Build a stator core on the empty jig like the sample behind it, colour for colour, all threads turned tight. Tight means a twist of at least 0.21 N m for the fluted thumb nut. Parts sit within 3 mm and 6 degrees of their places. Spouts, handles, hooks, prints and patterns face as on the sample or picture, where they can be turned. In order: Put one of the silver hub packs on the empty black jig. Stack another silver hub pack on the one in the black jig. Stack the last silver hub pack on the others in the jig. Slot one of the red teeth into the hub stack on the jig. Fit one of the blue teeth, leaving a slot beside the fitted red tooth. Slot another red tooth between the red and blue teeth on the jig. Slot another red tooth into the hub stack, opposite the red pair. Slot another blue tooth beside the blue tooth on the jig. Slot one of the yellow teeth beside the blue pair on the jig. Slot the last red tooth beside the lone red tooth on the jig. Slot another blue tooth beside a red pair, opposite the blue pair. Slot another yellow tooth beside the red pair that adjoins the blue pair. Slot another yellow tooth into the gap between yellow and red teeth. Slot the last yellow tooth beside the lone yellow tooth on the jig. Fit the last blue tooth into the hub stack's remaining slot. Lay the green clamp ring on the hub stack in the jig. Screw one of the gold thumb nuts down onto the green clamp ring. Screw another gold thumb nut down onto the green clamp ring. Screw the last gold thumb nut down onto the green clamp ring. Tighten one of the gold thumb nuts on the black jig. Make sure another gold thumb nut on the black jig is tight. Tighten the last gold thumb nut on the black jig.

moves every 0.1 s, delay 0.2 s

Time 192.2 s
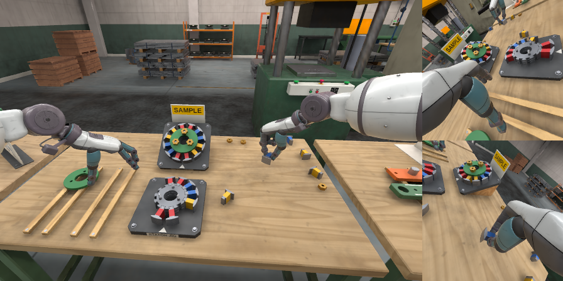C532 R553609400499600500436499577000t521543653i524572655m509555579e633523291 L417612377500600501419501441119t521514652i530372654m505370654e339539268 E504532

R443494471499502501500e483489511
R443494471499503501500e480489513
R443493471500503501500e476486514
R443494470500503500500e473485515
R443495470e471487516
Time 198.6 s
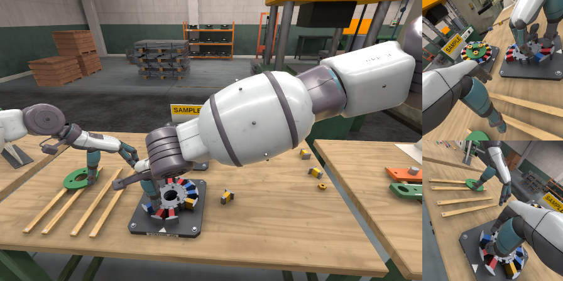C532 R457609348496600499447498585018t521528654i523582655m509552590e581511318 L417612377500600501419501441119t521514652i530372654m505370654e338539268 E504532

R506511501499500498500t500502500
R505512504
R504513503
R504516502
R503515502i499502501
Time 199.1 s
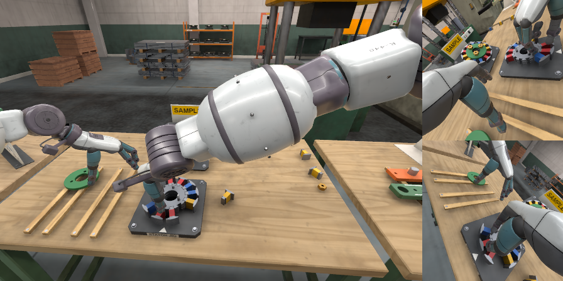C532 R461611346502600496447504585013t521534653i523581654m509554593e580509317 L418613377500600501419501441119t521514652i530372654m505370654e339539268 E504532

hold
hold
Ri499504502
hold
R501502500i499505502
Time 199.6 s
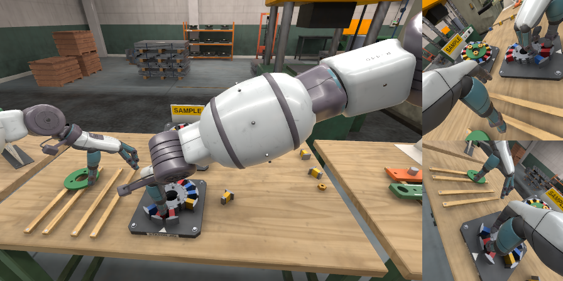C532 R462614346502600496447504585012t521534653i523580654m509554593e581511318 L418612378500600501419501441119t521514652i530372654m505370654e339539269 E504532

R501493500i499505501e500490497
R510484504499499499500e510484492
R524475508500498500500i500501499e526482486
R542478513501496501500i500499499e544488481
R557490516501494501500e556495477
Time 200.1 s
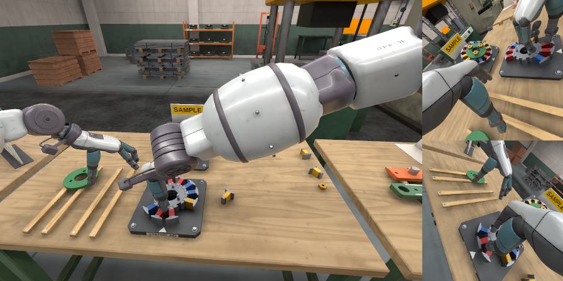C532 R465610346502600496446505584014t521534653i523583656m509554593e582508316 L418612377500600501419501441119t521514652i530372654m505370654e339538268 E504532

R564504519501493501500e558505476
R565512520501494501500e556510475
R562516519501494501500e551512475
R559518517501494501500e544512476
R549517514501495501500e535511480
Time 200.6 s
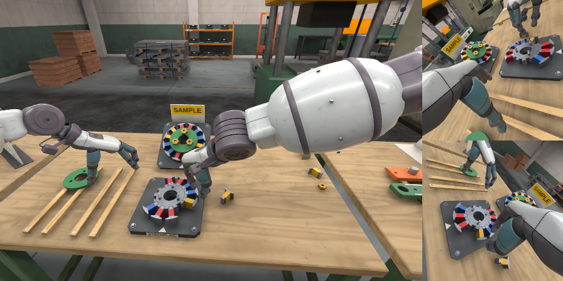C532 R493608355501600499438502579013t521534653i523582655m509554593e608506305 L417612377500600501419501441119t521514652i530372654m505370654e338538268 E504532

R534515510501496501500e522509487
R518511506
R506506502
hold
hold
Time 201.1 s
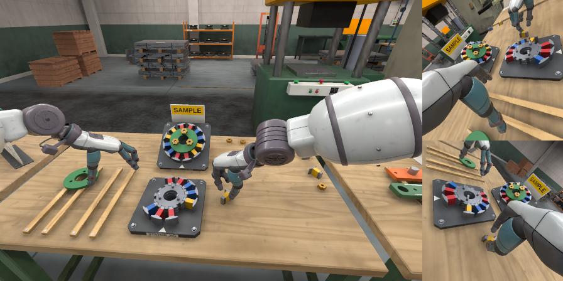C532 R512616361499600500433499574013t521534653i523582655m509554593e623512296 L417612377500600501419501441119t521514652i530372654m505370654e338539268 E504532

hold
hold
hold
hold
R499503502
R499507503
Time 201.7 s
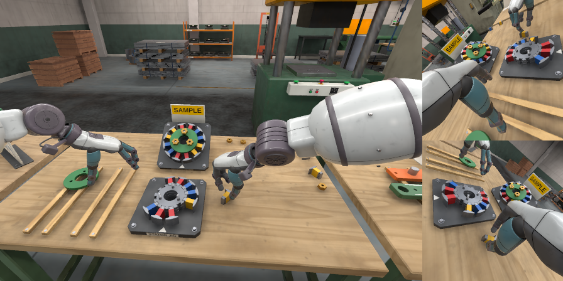C532 R512616361499600500433499574013t521534653i523582655m509554593e624512296 L417612377500600501419501441119t521514652i530372654m505370654e339539268 E504532

R499512503
R499514502
R500513501
R500511500
R500507500
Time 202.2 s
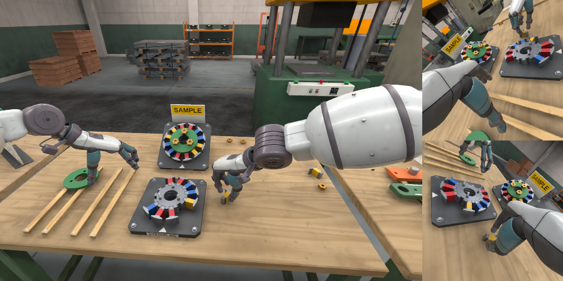C532 R512620362499600500433499574013t521534653i523582655m509554593e623515298 L418612377500600501419501441119t521514652i530372654m505370654e339539268 E504532

hold
hold
hold
Rt500504500i500496500
Rt500506500i501495500
Ri501495500
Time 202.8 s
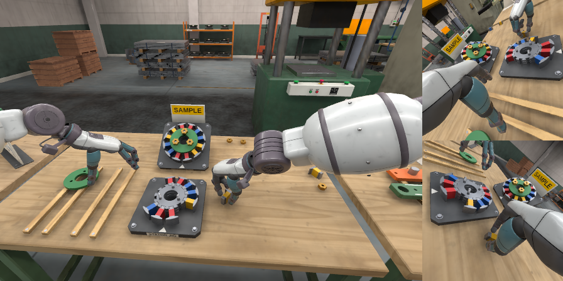C532 R512623362499600500433499574013t521534653i523582655m509554593e623518299 L418612377500600501419501441119t521514652i530372654m505370654e339539268 E504532

Rt500505500i501495500
Rt500505500i500495500
Rt500505500i500495500
Rt500500499i500497500
Rt501513496i502487496m500500498
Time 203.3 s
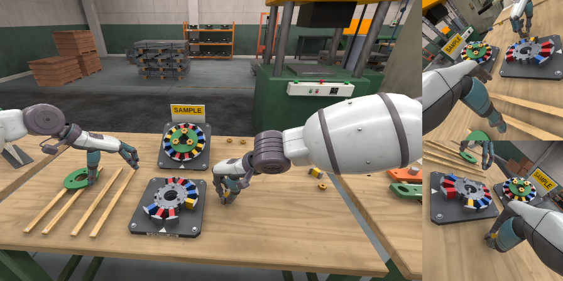C532 R512623362499600500433499574002t521542654i524575655m509554593e623518299 L417612377500600501419501441119t521514652i530372654m505370654e339539268 E504532

Rt503527490i505474489m500500496
Rt505537484i507466483
Rm500500496
Rt504536484i505466483m500500496
Rt505536484m500500496
Rm500500496
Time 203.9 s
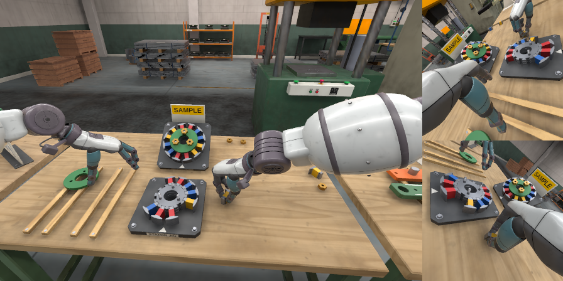C532 R512623362499600500433499574000t521544653i524572655m509554589e623518299 L417612377500600501419501441119t521514652i530372654m505370654e339539268 E504532

hold
Rm500500496
R500495500
R500487501m500501497e497488498
R494476502500496500500e499488497
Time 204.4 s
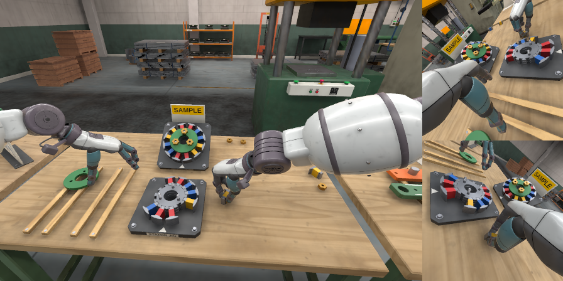C532 R512623362499600500433499574000t521544653i525572655m509554583e623518299 L417612377500600501419501441119t521514652i530372654m505370654e339539268 E504532

R484465503500489499500e497488499
R474464503500481499500t506536484m500501499e487490506
R466473505500475500500e483502513
R462484507500472500500e483527520
R459489508499470500500
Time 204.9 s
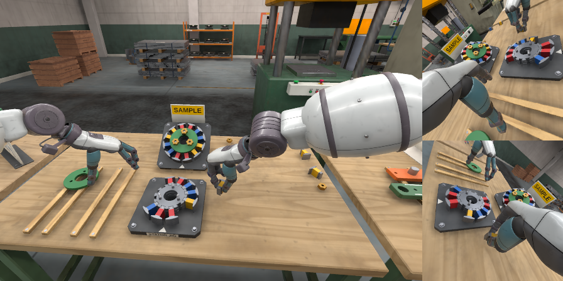C532 R506611363500600501423500564000t521544653i526572655m509555580e621513299 L417612377500600501419501441119t521514652i530372654m505370654e338539268 E504532

R456490507499467501500
R453490507500465501500
R452492507500464501500e452535530
R451495507500464500500e443530529
R451499507500465500500e434527528
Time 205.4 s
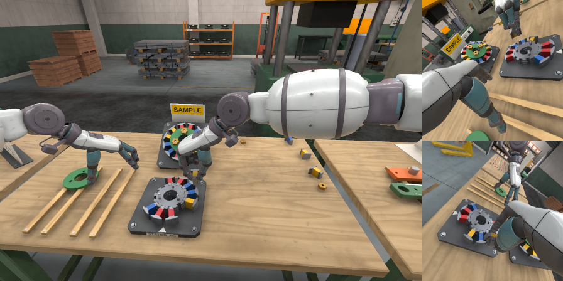C532 R485604366500600500401500515000t521544653i526572655m509556579e608529311 L417612377500600501419501441119t521514652i530372654m505370654e338538268 E504532

R454506507500466500500e432526523
R458511507501469500500t507536484e433522518
R471516504501479500500e451517511
R486518501501489500500
R498511501
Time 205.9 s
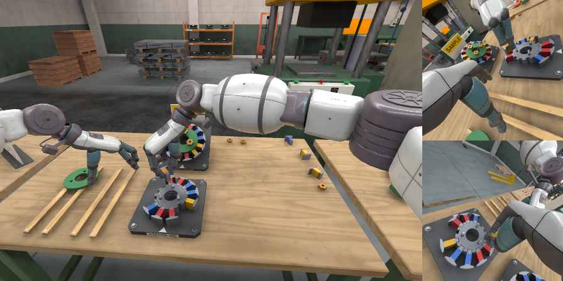C532 R461605370499600500410499456000t521544653i526572655m509556579e576543324 L418612377500600501419501441119t521514652i530372654m505370654e339538268 E504532

R501504500
hold
hold
hold
hold
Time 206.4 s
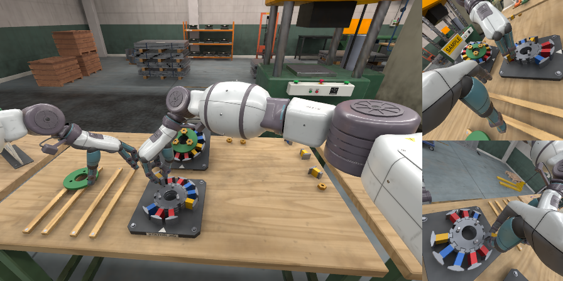C532 R458610370499600500415500447000t521544653i526572655m509556579e569547325 L417612377500600501419501441119t521514652i530372654m505370654e338538268 E504532

hold
hold
hold
R500500500500501500500t508536484
R500501500500503501500
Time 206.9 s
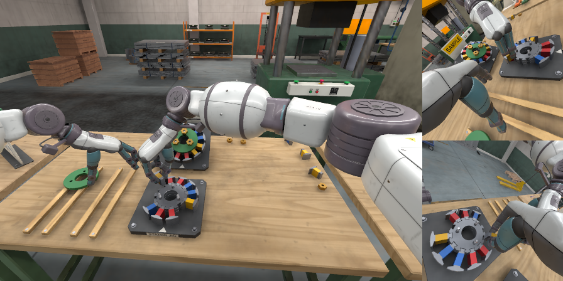C532 R458610370499600500415500447000t521544653i526572655m509556579e569547325 L417612377500600501419501441119t521514652i530372654m505370654e339538268 E504532

R500502500499504502500
R500503500499504503500
R500504500
R501505500
R500504500
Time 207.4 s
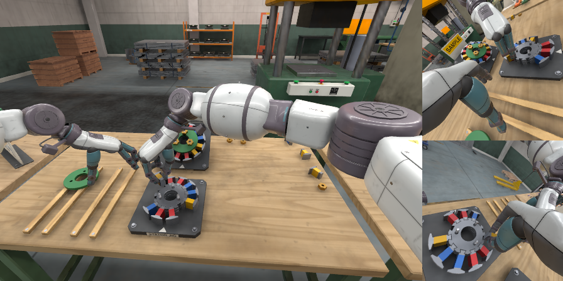C532 R457611370497600500413497451000t522544653i526572655m509556579e571548325 L417612377500600501419501441119t521514652i530372654m505370654e339539268 E504532

R500504500
hold
hold
hold
hold
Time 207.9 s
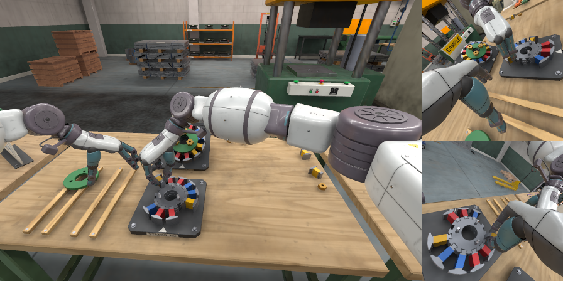C532 R458613370497600499412497452000t522544653i526572655m509556579e572550325 L417612377500600501419501441119t521514652i530372654m505370654e339539268 E504532

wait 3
R500502500
R500505500501500500500
R501507499
R501506499501500501500
hold
Re501498500
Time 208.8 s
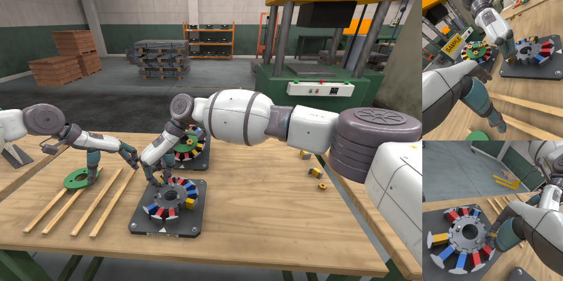C532 R458614370497600500412497452000t522544653i526572655m509556579e572551325 L418612377500600501419501441119t521514652i530372654m505370654e339538268 E504532

R500503500
hold
Rt506527489i503474488
Rt502509497i501491497
Rt500499500i498500500
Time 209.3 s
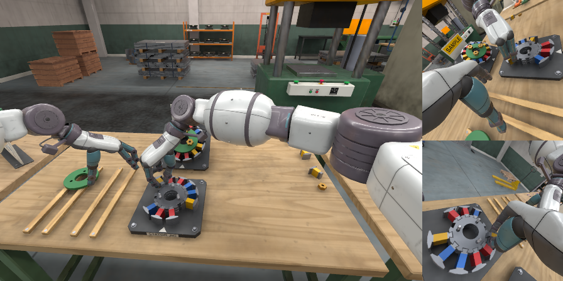C532 R458615370496600501412497452000t522544653i526572655m509556579e573551325 L418612377500600501419501441119t521514652i530372654m505370654e339539268 E504532

Ri494501500
Rt500498500
R500501500i499500499
Rt501496500i499502499
Rt501491501i498506499m500499504
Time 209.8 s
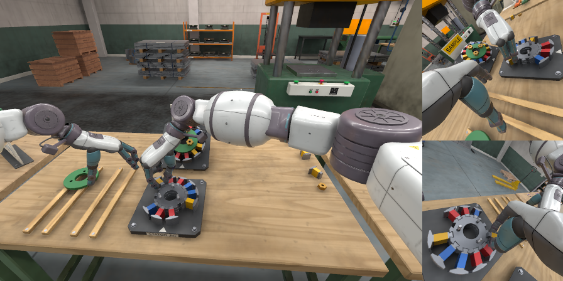C532 R458615370496600501412497452001t521543653i526575656m509556579e573551325 L417612377500600501419501441119t521514652i530372654m505370654e339539268 E504532

Rt501488501i497509499m500500507
Rt501487501i498505500m500500507
Rt501487502m500500507
Rt502487502m500500503
R503500501m500500503
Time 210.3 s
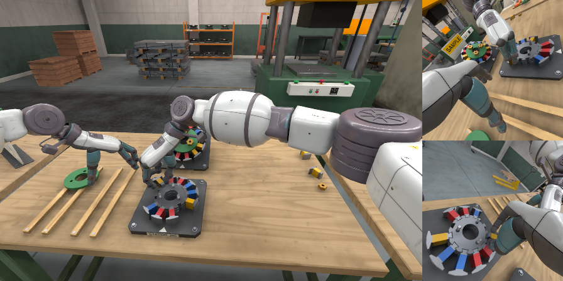C532 R457615370496600501412497452009t521539652i523583654m509555585e573551325 L418612377500600501419501441119t521514652i530372654m505370654e339539268 E504532

R503496501t502487502m499500503
R503491501t502487503
R503483502t502487503m500500502
R504478502500500499500t501495501m500499502
R510482504501500495500t499506499e500480500
